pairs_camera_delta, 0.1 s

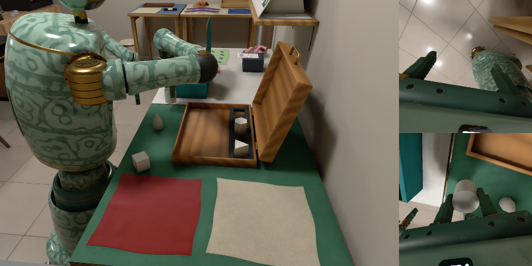R -120 -170 1134, 2 83 56, 39 51 -77, 46. L -336 -186 1431, 1 83 56, 40 51 -76, 110. Base. Camera 1360, -1 -83 -56

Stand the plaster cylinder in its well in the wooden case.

R: position x=+52 y=-5 z=-32 rotation rx=-0.5 ry=+3.7 rz=+2.5 grip=-6 | L: position x=+0 y=+0 z=+0 | base forward=+0 left=+0 turn_left=+0.0
